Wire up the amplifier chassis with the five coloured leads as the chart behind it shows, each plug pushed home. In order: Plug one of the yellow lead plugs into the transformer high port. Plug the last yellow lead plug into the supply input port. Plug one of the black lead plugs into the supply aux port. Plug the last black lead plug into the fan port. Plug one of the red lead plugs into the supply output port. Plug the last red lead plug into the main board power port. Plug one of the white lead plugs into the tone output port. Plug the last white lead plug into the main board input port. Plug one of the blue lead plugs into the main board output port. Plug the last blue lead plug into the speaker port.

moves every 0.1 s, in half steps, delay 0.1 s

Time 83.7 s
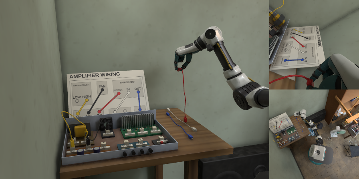C512 R556533532480591535403476508001t516536624i518558626m506545563r490543556l478542551e618556475

R459450474487512514500t502516494i502482493
R447454467489514513500t502511497i502488496
R436466458492516515500
R421478450492516515500
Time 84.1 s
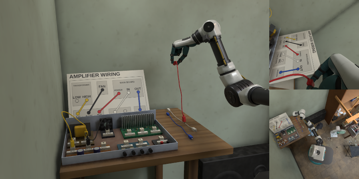C512 R549525527474592529407469517001t516536624i516558626m506545563r490543556l478542551e606553474

R409490445492518515500t501512496
R395496438492518517500
R385496433494520516500
R383496431494520516500
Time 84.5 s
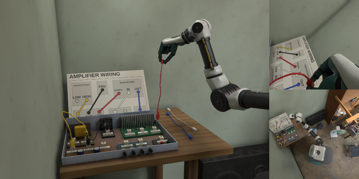C512 R531522517468591527413460529001t516535624i516558626m506545563r490543556l478542551e590557467

R383494431494520514500i502487495
R393500437494520514500t501513496i503485495
R404506446494518514500t500512496i502487495
R420518454493516512500i502488496
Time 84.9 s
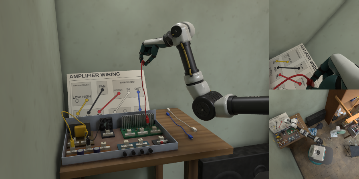C512 R509522505462589527422454542001t516535624i516558626m506545563r490543556l478542551e568560452

R435530460491516513500
R447542467491514511500
R457550473488512510500i502487496
R471548479488508510500
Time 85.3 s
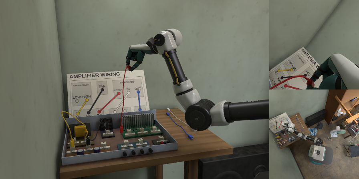C512 R494528497458587526431450553001t516535624i516558626m506545563r490543556l478542551e559565440

R483542484484508509500
R495530489479506508500
R500522485473506508500
R507524475467508507500
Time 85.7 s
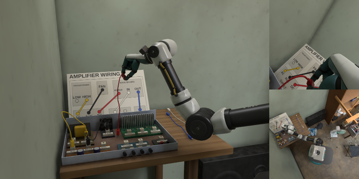C512 R490537494454587519437453562001t516535624i516558626m506545563r490543556l478542551e559571436

R511530459462510507500
R515542442458512506500
R516552431456512506500i502486495
R519558426454512507500
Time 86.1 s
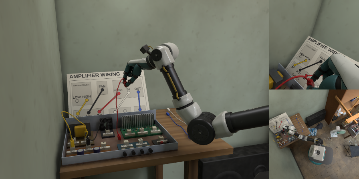C512 R491544486450587501444467576001t516535624i516558626m506545563r490543556l478542551e560575434

R517556427455512504500t501515495i503484494
R502550433457510504500t501517494i503481493
R483546438461510503500t502520492i504479491
R462546448467510501500t502521492i504478491
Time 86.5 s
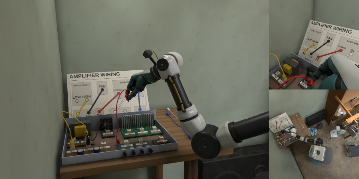C512 R494555472446582480452489587001t516535624i516558626m506545563r490543556l478542551e562584427

R447550459473508501500t501513496i502486495
R439562467480506502500t501511496i501487495
R436576472488504501500
R437584474
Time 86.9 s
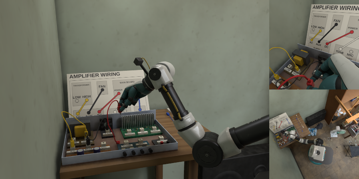C512 R484566463443576468457506590001t515535624i516558626m506545563r490543556l478542551e560587419

R439582476t501513496
R449572481500500500500t502516495i503485494
R461560486t502518494i503482493
R477540492t502520493i503480492
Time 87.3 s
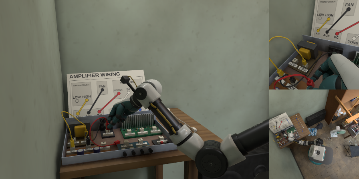C512 R472582459443575466457508590001t515535624i516558626m506545563r490543556l478542551e560591411

R488522495t502516495i503484494
R497508497t501511497i502488496
hold
hold
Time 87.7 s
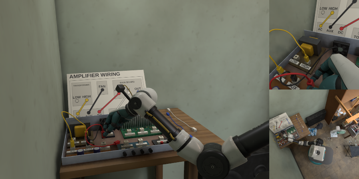C512 R469588458443575466457508590001t516535624i516558626m506545563r490543556l478542551e561592410

Rt501512496
R501496498501500502500
R503498497503500510500
R507504494505500519500
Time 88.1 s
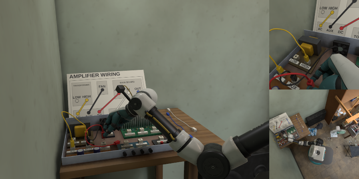C512 R469588458443575466457508590001t515535624i516558626m506545563r490543556l478542551e561592409

R505508496504500520500
R501508498501500512500
R498504501
R498504499
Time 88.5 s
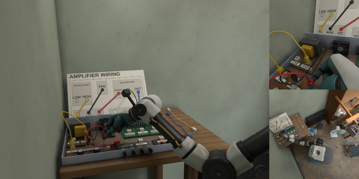C512 R469590458435569468457502590001t515535624i516558626m506545563r490543556l478542551e565597407

R498504499
R499504498
hold
hold
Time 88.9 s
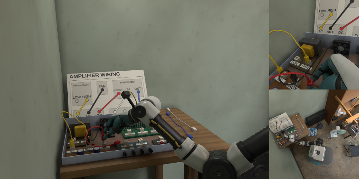C512 R469591458435569468457502590001t515535624i516558626m506545563r490543556l478542551e565597407

hold
hold
R501502498t501515495i503484494
R501506496t501516495i503483494
R503508495t501516494
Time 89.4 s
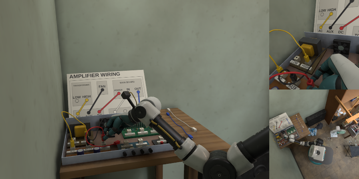C512 R469592458435569468457502590001t516535624i516558626m506545563r490543556l478542551e565597407

R502510493t501518494i503481493
R500512494t502521492i504478491
R500514494t502524490i504474488
R500516494t503527488i506471486
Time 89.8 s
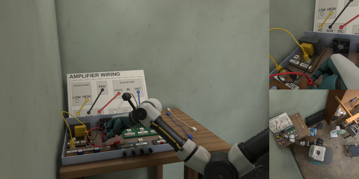C512 R469593458435569468457501590001t516536624i516558626m506545563r490543556l478542551e566598407

R500518494t503530486i507468484
Rt503532484i506465481
hold
hold
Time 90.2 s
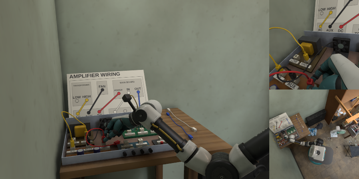C512 R469594458434568468457501590000t516537624i516558626m506545563r490543556l478542551e567599406

hold
R501502496t501517494i503481493
R500496500t500499500i500499500
R502494499t500498500i499502500
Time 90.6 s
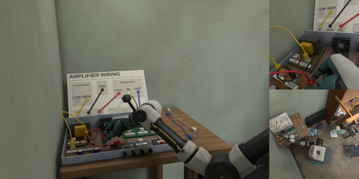C512 R469594458435569468457501590000t517537624i517558626m506545563r490543556l478542551e566599406

R504490501t500496500i499504500
R514480504t499493500i498508499m500500502r500499502l500499501
R526464511t499492500m500501504r500497503l501498505
R546442524t499496500i499503499m500499505r500498506l500499504
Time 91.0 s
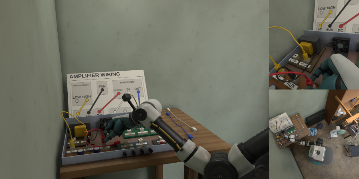C512 R470593459435569468457502590007t517532624i517563626m506545563r490542556l478541551e566599407

R561424539504498499500m500498507r500499504l501498504
R565408552511488488500m500499506r500500503l500499504
R555402561521480478500m500501504r500500502l501499504
R521412567531472468500m500500502r500500502l500501503
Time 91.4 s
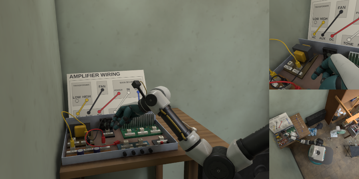C512 R480581466437571468455500589012t516528624i516566625m507543571r490540561l479539556e568597417

R483436565534466467500m500500502r500500502l500500502
R446464551534464467500r500500502l500500501
R427484537534468467500m500500502r500500502
R418498513537470469500r500500502
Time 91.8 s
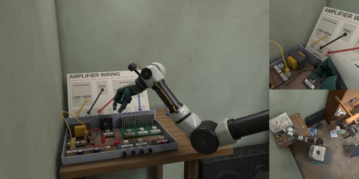C512 R480568479461588474436494577012t516528624i516566625m507544573r490540564l478539559e560578431

R419500494541472468500
R448496463544476465500
R486490437545484462500
R526502422545486462500
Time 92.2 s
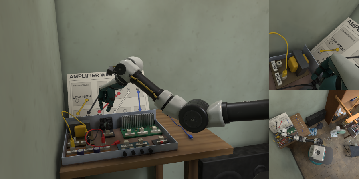C512 R467569481486599492421493561012t516528624i516566625m507544574r490540566l478539559e550559427

R548526420545488460500
R549564438536490465500
R537594461524494475500
R522594483513496486500
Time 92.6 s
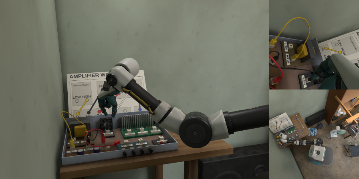C512 R474573468510597521415497553012t516528624i516566625m507544574r490540566l478539559e547568412

R510572493
R503538495
hold
hold
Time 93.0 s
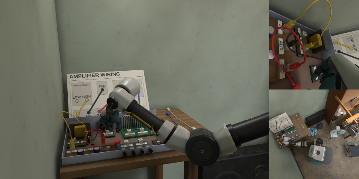C512 R477588467515595526414500551012t516528624i516566625m507544574r490540566l478539559e551578407

hold
hold
R504504499503498495500i500499500
R504512501506494490500t500509498i501491498m500500499r500500499l500500499
R506522500507490488500t500503500i500497500m499500500r499500500l501500500
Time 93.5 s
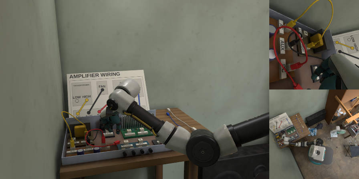C512 R478589467516595527414500551012t516528624i516566625m507544574r490540566l478539559e551578407

R504528501509488487500t500511497i501489497m500500498r500500499l501500499
R504530501507490488500t499498501i499502501m500500501r500500501l500500501
R504528501506492490500t500506499i500493498m500500499r500500499l500500499
R506528500504496493500t500494502i499506502m500500501r500500501l500500501
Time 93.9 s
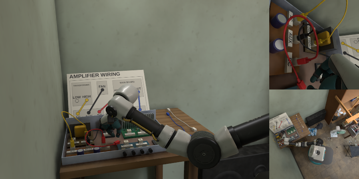C512 R478594467522592532411506545000t515536622i516557624m506544573r490540565l479539559e552580406

R504530501t500496501
R502524499
R501514498500498500500
R501504498
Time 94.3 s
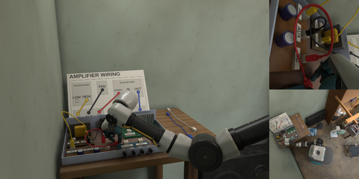C512 R479600468525591534410508544006t515531624i515562626m506544574r490540566l479539560e553582406

R501500498
hold
hold
Rt500504500i501495500
Rt500505500
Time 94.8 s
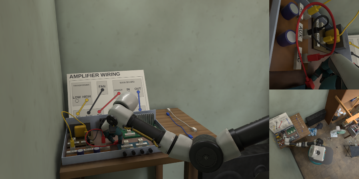C512 R479601468524591535410508543007t515531624i515562626m506544574r490540566l479539560e553582406

Ri501494500
Rt500502500
Rt501508498i502490497m500500499r500500499l500500499
Rt502517494i503481492m500500497r500500497l501500497
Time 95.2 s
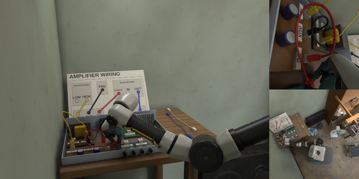C512 R479601468524591535410507543003t515534625i516560626m506544574r490540566l479539560e553582406

Rt503525489i505474488
Ri505477489m500500497r500500497
Rt503526489i505476489m500500497r500500497l501500497
Rt503525490m500500497r500500497
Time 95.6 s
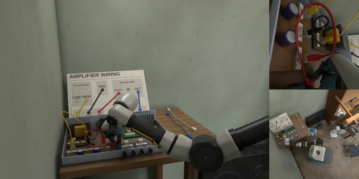C512 R479601468524591535410508543000t515535624i516557625m506544571r490540563l479539557e553582406

Rm500500497r500500497
Rm500500497r500500497l500500498
R504494501500502500500
R508482506497504505500m500500497r500501497l500501498
